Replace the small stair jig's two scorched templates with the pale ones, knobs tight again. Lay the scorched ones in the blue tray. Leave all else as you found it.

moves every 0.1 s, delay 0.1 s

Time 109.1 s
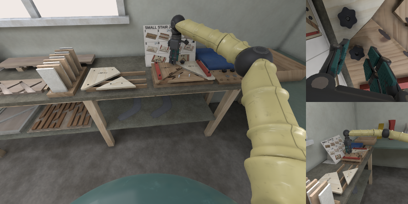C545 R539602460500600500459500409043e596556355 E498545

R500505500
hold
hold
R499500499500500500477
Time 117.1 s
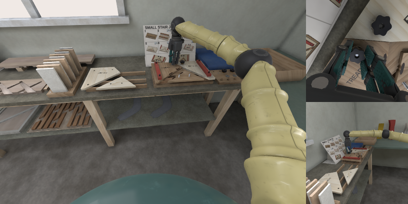C545 R539604461500600501552501415028e597558355 E498545

R500500500499449500500
R499500500499448499500
R499500500499448499500e498504500
R499500500499449499500
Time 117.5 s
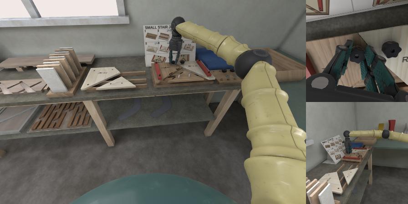C545 R539604461499600501597501476028e597558355 E498545

R500500500499449499500
R500500499499448499500
R500500499499448499500
R499500500499448499500
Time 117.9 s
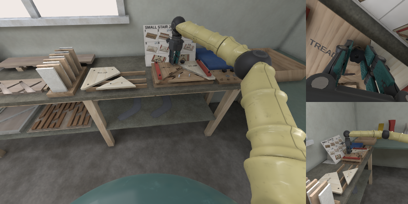C545 R539603460499600500586501550028e597559355 E498545

R499500500500449499500e498505502
R499500499500449499500
R500500499500448499500
R500500500500448499500
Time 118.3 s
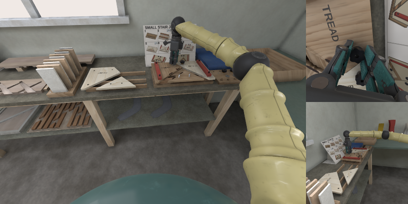C545 R539604460500600500527500596028e597560355 E498545

R500500500500449500500
R500500500500449500500
R500500500500448500500
R500500500500448500500
